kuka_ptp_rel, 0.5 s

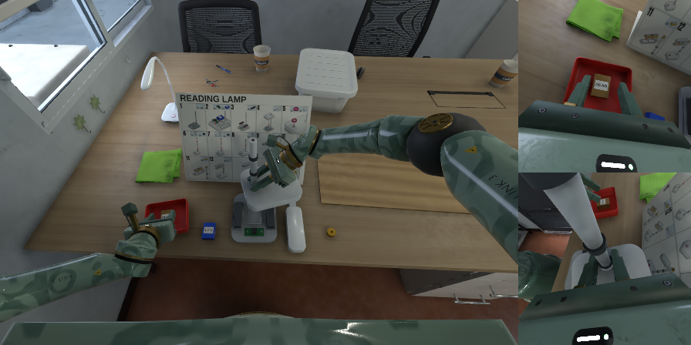R joints 80 10 -129 52 -17 55 -130, 485 15 125, -20 76 -61, 97 26 1, 25. L joints 20 53 -71 109 -3 -70 -62, 411 287 60, 76 12 -64, 16 -99 1, 50. Torso joints 403. Base. Head 0 54. Camera 118 0 680, 59 0 -81, 0 -100 0

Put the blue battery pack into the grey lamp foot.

R: GRIP(0.0)
L: PTP_REL {A1 -7.31, A2 -5.52, A3 -3.30, A4 13.12, A5 -3.11, A6 -14.90, A7 -2.30}
